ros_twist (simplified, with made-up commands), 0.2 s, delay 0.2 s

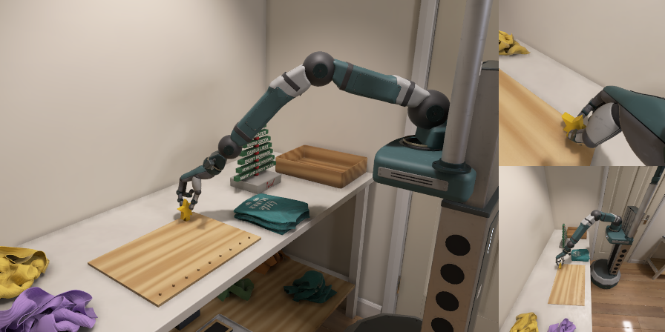R 644 432 814, -5 36 -93, 99 15 0, 12, tips 15 28 125, 16 66 125, 6 43 75. Base. Camera -277 1249 1371, 59 -73 -33, -78 -63 0

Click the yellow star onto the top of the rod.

twist: {linear: {x: 0.000, y: 0.000, z: 0.000}, angular: {x: 0.00, y: 0.00, z: 0.00}}
gripper: {position: 0.002}
thumb: {thumb_x: 0.000, thumb_y: 0.000, thumb_z: 0.000}
index: {index_x: 0.000, index_y: -0.008, index_z: 0.001}
middle: {middle_x: 0.000, middle_y: 0.000, middle_z: 0.000}
cmd_vel: {linear: {x: 0.000, y: 0.000}, angular: {z: 0.00}}
